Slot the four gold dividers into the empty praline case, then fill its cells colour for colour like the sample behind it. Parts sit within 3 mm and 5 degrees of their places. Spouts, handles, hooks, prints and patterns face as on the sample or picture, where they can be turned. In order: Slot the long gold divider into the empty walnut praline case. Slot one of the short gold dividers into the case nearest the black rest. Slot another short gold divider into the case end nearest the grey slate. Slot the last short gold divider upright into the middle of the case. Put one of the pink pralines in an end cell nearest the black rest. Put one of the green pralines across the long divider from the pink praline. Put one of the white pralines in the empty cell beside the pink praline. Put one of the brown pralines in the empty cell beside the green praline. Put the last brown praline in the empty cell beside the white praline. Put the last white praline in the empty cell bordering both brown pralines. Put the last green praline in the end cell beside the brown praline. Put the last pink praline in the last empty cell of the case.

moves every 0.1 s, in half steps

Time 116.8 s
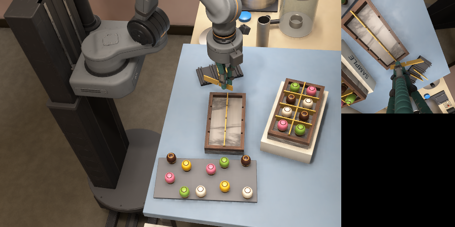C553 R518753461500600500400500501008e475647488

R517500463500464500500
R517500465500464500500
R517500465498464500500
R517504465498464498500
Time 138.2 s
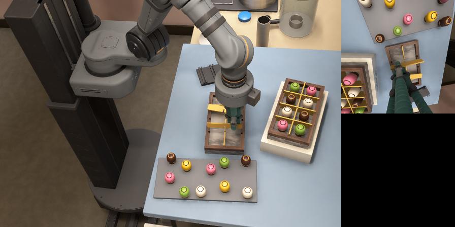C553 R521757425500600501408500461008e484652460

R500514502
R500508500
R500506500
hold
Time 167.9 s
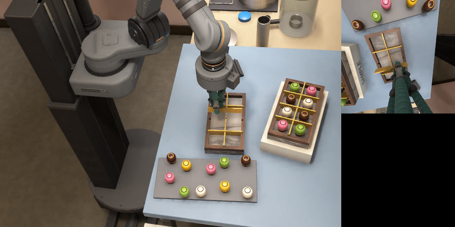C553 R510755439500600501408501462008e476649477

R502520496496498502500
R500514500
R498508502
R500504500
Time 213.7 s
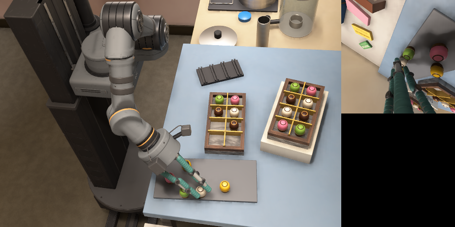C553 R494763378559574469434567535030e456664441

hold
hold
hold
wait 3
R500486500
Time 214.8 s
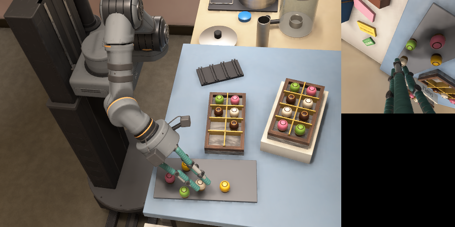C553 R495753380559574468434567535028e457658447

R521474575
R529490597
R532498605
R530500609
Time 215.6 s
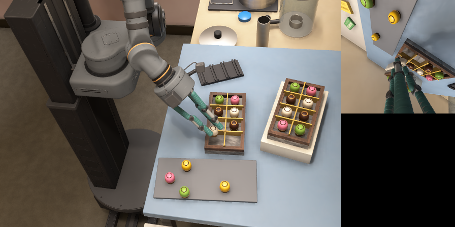C553 R507749422559574468435567535028e460649483

R518510569e490502550
R513518538e495504520
R508522514
R502516502
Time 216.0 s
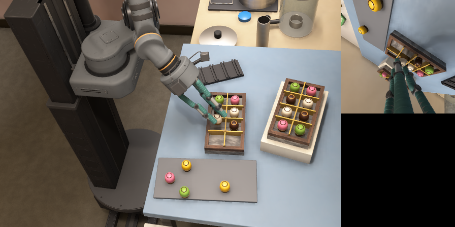C553 R509753432559574468434567535028e459649489

hold
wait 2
R500500500
hold
hold
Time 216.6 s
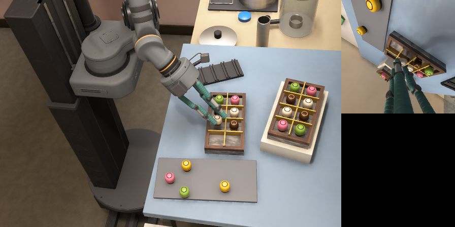C553 R509753432559575469434567535028e459650489

R500508502
R500518502
R500524502
R500526500
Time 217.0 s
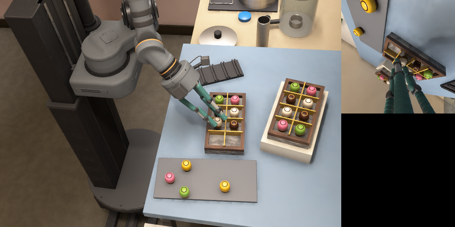C553 R509757432559575469434567535028e459651486

R500522500
R500516500
R500508500
R500502500500500500504
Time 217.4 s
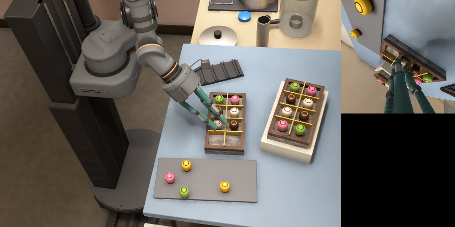C553 R510760432559575469434567535028e460653483

hold
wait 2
R500502500
hold
hold
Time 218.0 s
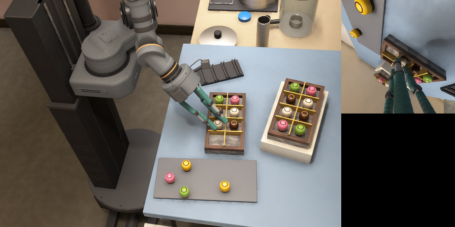C553 R510760432559574469434567535032e460653483

R500488500
R498474498500502500506
R490466486
R481468469
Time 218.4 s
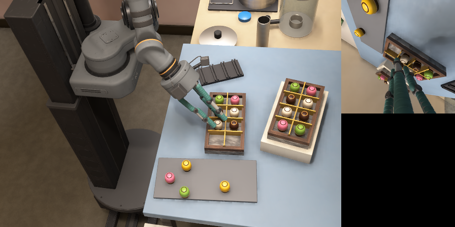C553 R509756432559574468435567536032e459651486

R466482439500502500500
R453494416500504500500
R445500406500506498500
R443500404500506498500
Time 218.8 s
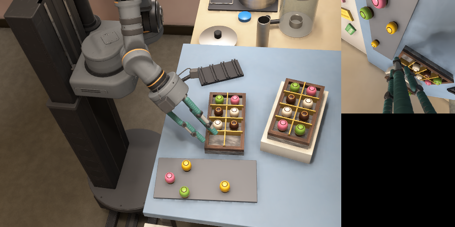C553 R499753415558574467436567537038e457652477

R443500404500506500500
R443500402498506500500
R443500404498506500500
R445500408498506500500
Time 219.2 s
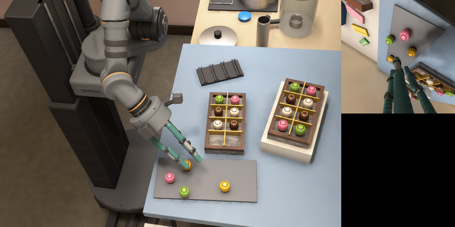C553 R487753394557574465437567540038e453656461

R455504422
R466510441498504498500
R481516465
R490520486
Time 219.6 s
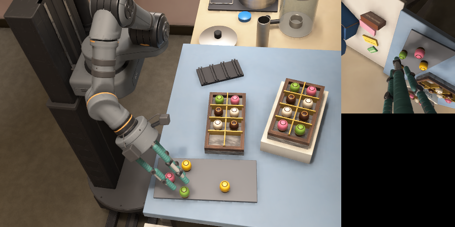C553 R479755381557573463439568541038e449660450

R498512496
R500504500
hold
hold
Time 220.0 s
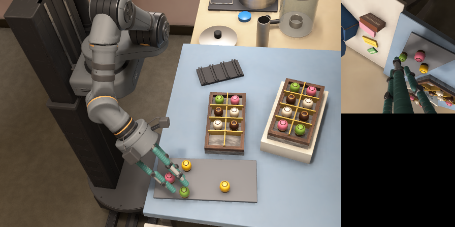C553 R479757381557573462439568541038e449661449

hold
R506506498
R512512494
R516520493
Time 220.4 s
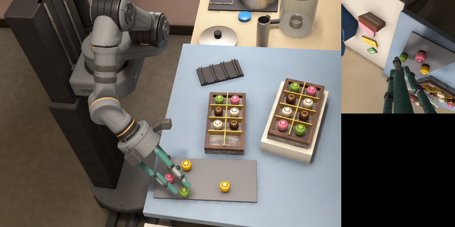C553 R481759380557573462439568541038e449662448

R514524492
R510522494
R506514496
R504506498
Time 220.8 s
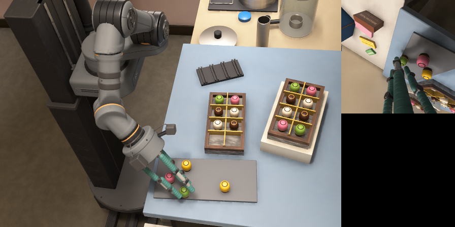C553 R483763379557573463439568541038e450665446

R500502498
hold
hold
R500500500500500500489
hold
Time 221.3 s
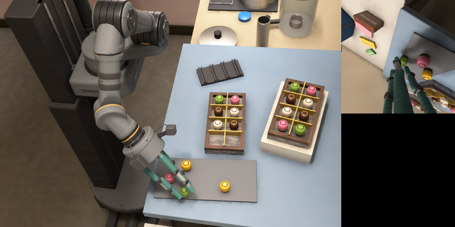C553 R483763379557573462439568541038e450665446

hold
hold
hold
hold
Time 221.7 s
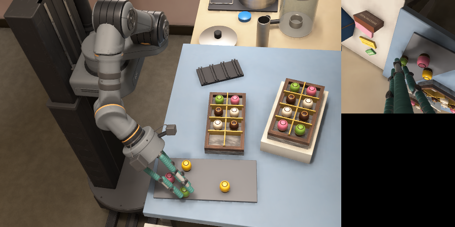C553 R483763379557573462439568541029e450665446

hold
hold
R500486500
R500468502
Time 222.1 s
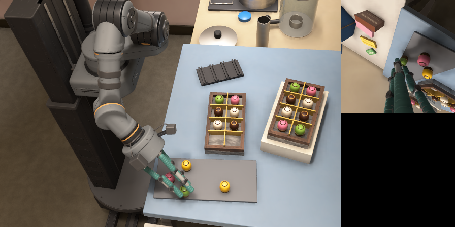C553 R483761379557573462439568541028e450664446

R504446506
R512436512
R533450533
R552472554
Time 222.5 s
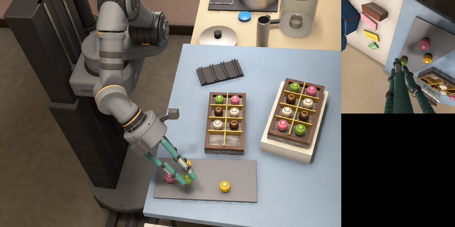C553 R486750382557573462439568541028e453657454

R568488570
R573496579
R575500583
R577500583
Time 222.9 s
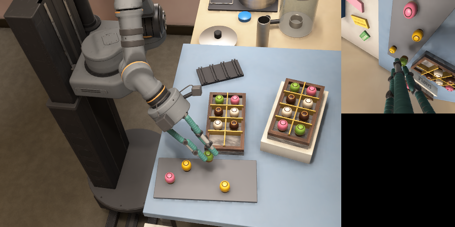C553 R503749400556573462439568541028e460653469

R575500581
R573500577
R560504564
R546510550
